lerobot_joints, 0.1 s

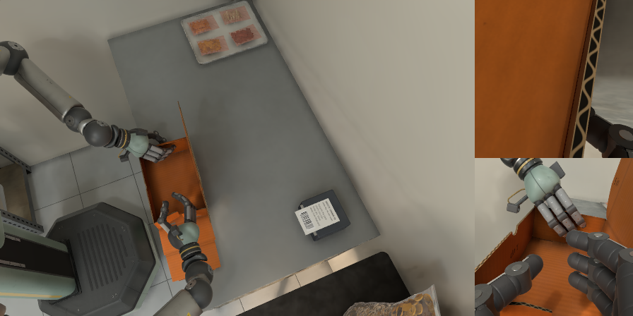R joints 29 44 -53 79 -49 47 92, 475 -86 854, -2 99 -10, 97 4 23, 23, tips 0 -20 144, 23 20 146, 0 21 146, -23 21 146. L joints 22 46 -68 119 10 -57 -21, 518 112 812, 72 -18 -67, 8 98 -18, 3, tips 0 12 143, 23 -6 143, 0 -9 145, -23 -12 145. Torso joints 747. Base. Camera 546 -430 1929, 14 35 -93, 92 -39 0
{"right_j1.pos": 29.4, "right_j2.pos": 44.5, "right_j3.pos": -52.6, "right_j4.pos": 79.5, "right_j5.pos": -49.3, "right_j6.pos": 47.0, "right_j7.pos": 92.3, "right_grip.pos": 18, "right_thumb_x.pos": 0.0, "right_thumb_y.pos": -19.6, "right_thumb_z.pos": 144.2, "right_index_x.pos": 23.0, "right_index_y.pos": 20.5, "right_index_z.pos": 146.2, "right_middle_x.pos": 0.0, "right_middle_y.pos": 20.9, "right_middle_z.pos": 146.0, "right_ring_x.pos": -23.0, "right_ring_y.pos": 20.8, "right_ring_z.pos": 146.2, "left_j1.pos": 22.5, "left_j2.pos": 46.3, "left_j3.pos": -68.5, "left_j4.pos": 118.8, "left_j5.pos": 10.4, "left_j6.pos": -57.5, "left_j7.pos": -20.7, "left_grip.pos": 3, "left_thumb_x.pos": 0.0, "left_thumb_y.pos": 11.9, "left_thumb_z.pos": 142.9, "left_index_x.pos": 23.0, "left_index_y.pos": -6.4, "left_index_z.pos": 143.0, "left_middle_x.pos": 0.0, "left_middle_y.pos": -9.0, "left_middle_z.pos": 145.3, "left_ring_x.pos": -23.0, "left_ring_y.pos": -12.0, "left_ring_z.pos": 145.3, "t1.pos": 747.3, "forward.pos": 0.0, "left.pos": 0.0, "turn_left.pos": 0.0}

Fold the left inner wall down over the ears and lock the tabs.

{"right_j1.pos": 29.3, "right_j2.pos": 44.2, "right_j3.pos": -53.1, "right_j4.pos": 78.6, "right_j5.pos": -49.1, "right_j6.pos": 47.8, "right_j7.pos": 91.3, "right_grip.pos": 19, "right_thumb_x.pos": 0.0, "right_thumb_y.pos": -21.6, "right_thumb_z.pos": 144.2, "right_index_x.pos": 23.0, "right_index_y.pos": 20.1, "right_index_z.pos": 146.3, "right_middle_x.pos": 0.0, "right_middle_y.pos": 21.0, "right_middle_z.pos": 145.9, "right_ring_x.pos": -23.0, "right_ring_y.pos": 20.7, "right_ring_z.pos": 146.1, "left_j1.pos": 25.7, "left_j2.pos": 43.8, "left_j3.pos": -74.3, "left_j4.pos": 117.4, "left_j5.pos": 19.1, "left_j6.pos": -62.9, "left_j7.pos": -29.1, "left_grip.pos": 0, "left_thumb_x.pos": 0.0, "left_thumb_y.pos": -13.0, "left_thumb_z.pos": 129.0, "left_index_x.pos": 23.0, "left_index_y.pos": 1.3, "left_index_z.pos": 139.1, "left_middle_x.pos": 0.0, "left_middle_y.pos": 5.7, "left_middle_z.pos": 139.0, "left_ring_x.pos": -23.0, "left_ring_y.pos": 10.1, "left_ring_z.pos": 133.8, "t1.pos": 746.8, "forward.pos": 0.0, "left.pos": 0.0, "turn_left.pos": 0.0}
